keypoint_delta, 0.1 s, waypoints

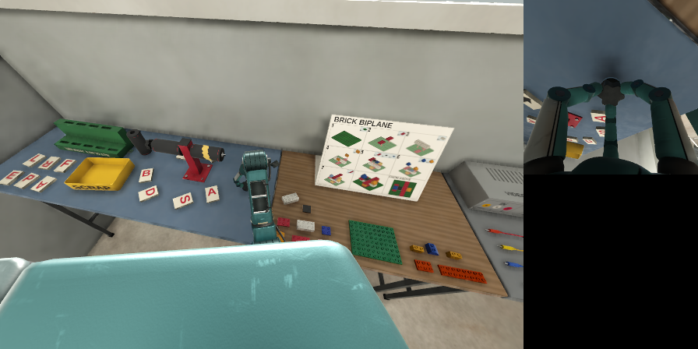R -59 599 419, -23 97 5, -20 0 -98, 31, tips 0 -24 151, 21 12 151, -21 12 151. Base. Head 86 52. Camera 653, 0 79 62, 100 0 0

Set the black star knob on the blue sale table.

R477509503546508473551507500t500528484i463479472m536480474 B500500500 E496500
